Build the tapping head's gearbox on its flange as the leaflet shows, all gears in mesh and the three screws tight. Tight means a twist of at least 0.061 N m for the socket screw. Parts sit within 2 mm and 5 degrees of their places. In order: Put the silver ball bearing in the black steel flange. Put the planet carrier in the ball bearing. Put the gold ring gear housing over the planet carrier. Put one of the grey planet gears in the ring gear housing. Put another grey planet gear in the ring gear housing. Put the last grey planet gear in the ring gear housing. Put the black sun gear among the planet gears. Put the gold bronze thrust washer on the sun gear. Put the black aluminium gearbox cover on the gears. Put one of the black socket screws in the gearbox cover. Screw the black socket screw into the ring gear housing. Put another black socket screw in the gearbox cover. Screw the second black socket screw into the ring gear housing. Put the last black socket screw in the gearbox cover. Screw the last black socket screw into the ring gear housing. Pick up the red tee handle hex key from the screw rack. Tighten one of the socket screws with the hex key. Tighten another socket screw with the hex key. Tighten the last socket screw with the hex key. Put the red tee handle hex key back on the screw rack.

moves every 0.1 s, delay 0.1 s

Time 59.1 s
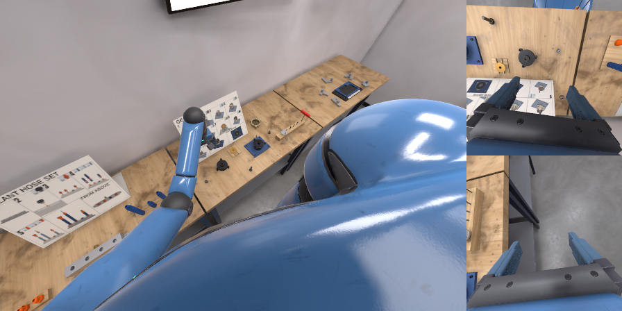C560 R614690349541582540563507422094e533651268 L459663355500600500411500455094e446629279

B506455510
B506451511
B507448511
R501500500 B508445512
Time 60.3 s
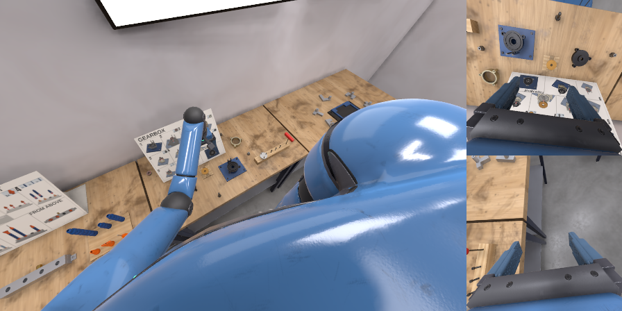C560 R614690349541582540563507422094e532651267 L459663355500600500411500455094e445629278

B506455510
B505460509
B504465508
B504470506
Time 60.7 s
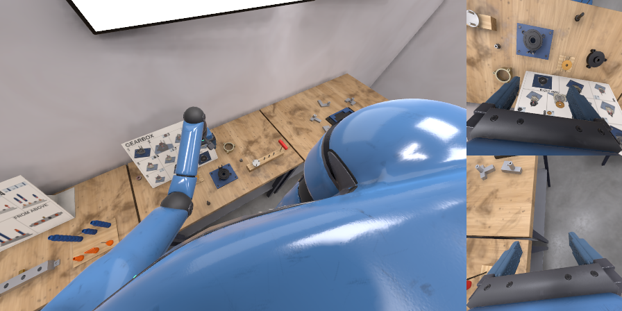C560 R614691349541582540563507422094e532651267 L459663355500600500411500455094e445629278

B503475505
B502481504
B502488503
B501495501
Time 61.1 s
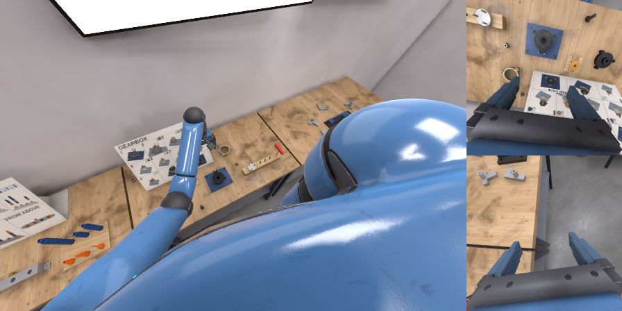C560 R614690349541582540563507422094e533651268 L459663355500600500411500455094e446629279

hold
hold
hold
hold
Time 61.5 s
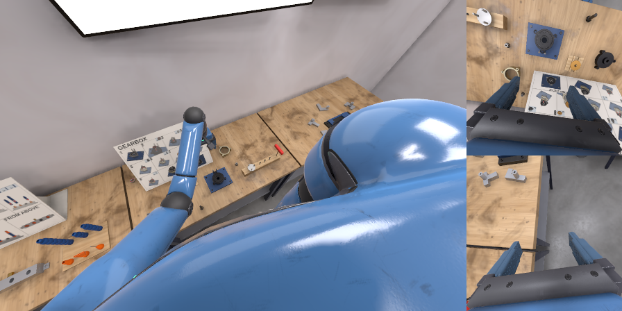C560 R614690349541582540563507422094e535651269 L459663355500600500411500455094e447629280

hold
hold
hold
hold
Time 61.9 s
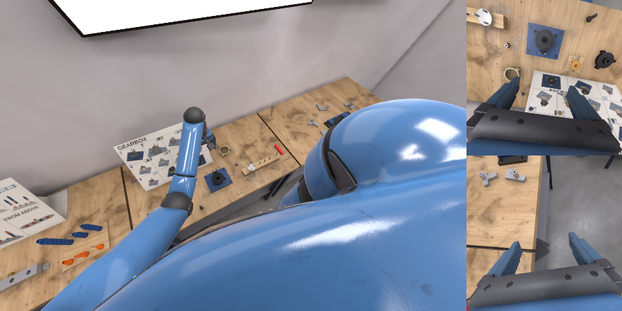C560 R614690349541582540563507422094e534651268 L459663355500600500411500455094e447629279

hold
L496501499505497498460
L491503498510494496460
L482507494508488494460
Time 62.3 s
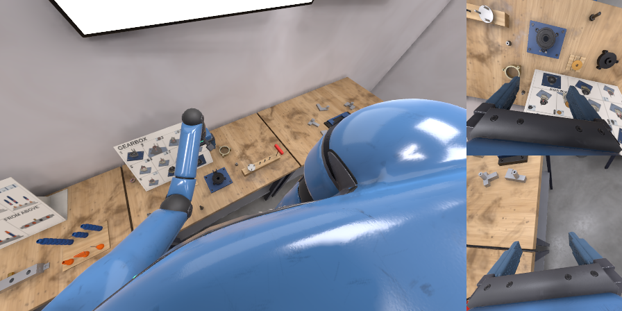C560 R614690349541582540563507422094e534651269 L458663355501600503411503454094e447630278

L473510489504482491463
L466512486502478489500
L462513485502475488500
L459514485503473487500
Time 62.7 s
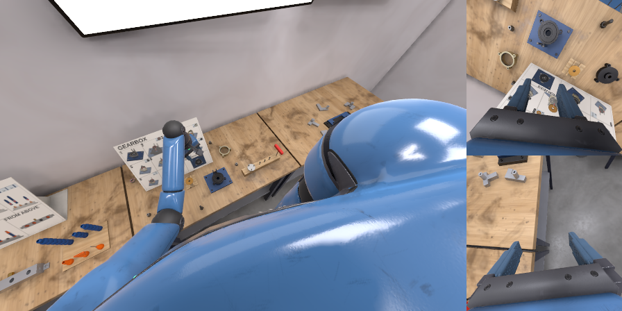C560 R614690349541582540563507423094e534651269 L445668350513598514431519431050e439638269

L457515484503472487500
L457515483503472487500
L456515483503471487500
L456515484503471486500
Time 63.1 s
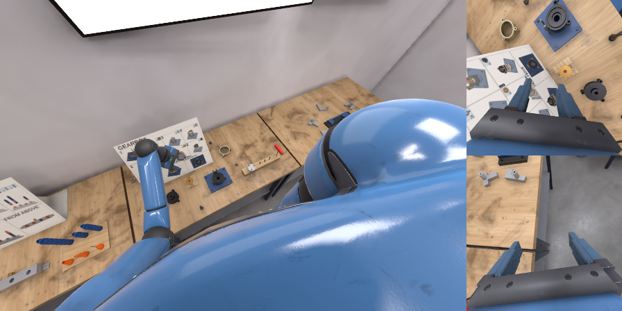C560 R614690349541582540563507423094e534651269 L428673345524594525466532412050e431644256

L455515484503472486500
L455514484503472487500
L455514484503471487500
L454515484503471487500
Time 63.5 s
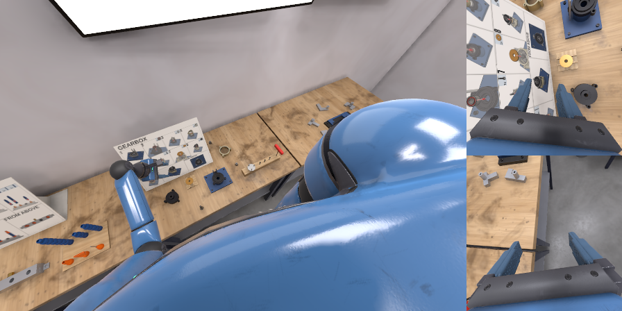C560 R614690349541582540563507423094e534651269 L408680338529587540514538409050e426647245

L454515484503471487500
L454514484503471487500
L453514484503472487500
L452515484503472487500
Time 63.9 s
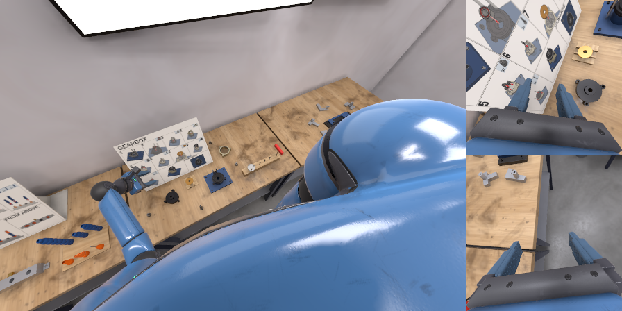C560 R614690349541582540563507423094e534651269 L385687330524578558564532430050e424649237

L452515485503471487500
L451516487503471487500
L451518492503471487500
L453521502503472487500
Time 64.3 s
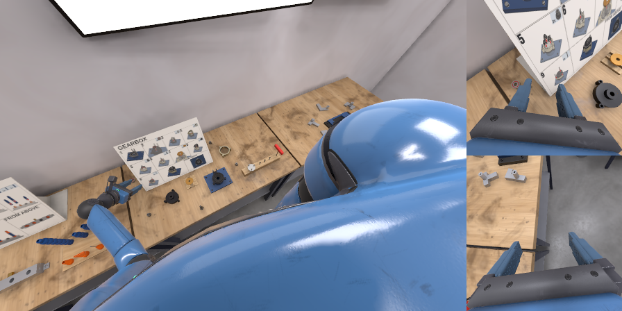C560 R614690349541582540563507423094e534651269 L363694325512571569593517467050e420648235

L457523512502475488500
L466523525502481492500
L476522533501487495500
L487516532500493498500
